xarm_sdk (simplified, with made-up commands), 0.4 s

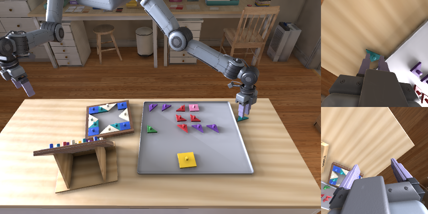R 581 -50 210, 0 0 -100, -16 -99 0, 94. L 110 874 45, 9 15 -98, 86 -52 0, 27. Camera 952 838 788, -64 -34 -69, -45 89 -1
right.set_servo_cartesian([580.7, -50.3, 209.8, -179.8, 0.1, -9.3])
right.set_gripper_position(850)
left.set_servo_cartesian([109.5, 873.6, 45.2, 179.8, -10.3, 59.0])
left.set_gripper_position(245)

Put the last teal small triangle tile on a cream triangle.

right.set_servo_cartesian([580.6, -50.3, 209.9, -179.8, 0.1, -9.3])
left.set_servo_cartesian([109.5, 873.9, 30.9, 180.3, -10.5, 58.9])
left.set_gripper_position(1)
